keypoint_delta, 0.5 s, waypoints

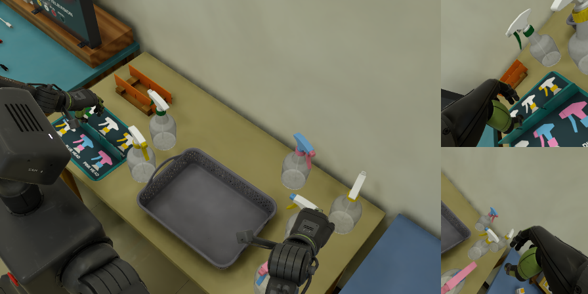R 210 961 484, 21 96 21, 42 -28 86, 36, tips 15 21 124, 24 73 126, 6 73 125, -10 40 66, -21 39 60. L -394 1189 1017, -5 98 20, -73 10 -67, 31, tips 15 -24 124, 24 -70 125, 6 -70 126, -10 -40 66, -21 -39 60. Base. Camera 1313, 2 80 60, 100 -2 0

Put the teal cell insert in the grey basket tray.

R500500500502499504498501496t500500500i500500500m500500500r500500500l500500500 L490539501488499495491500505t500500500i500500500m500500500r500500500l500500500 B500500500
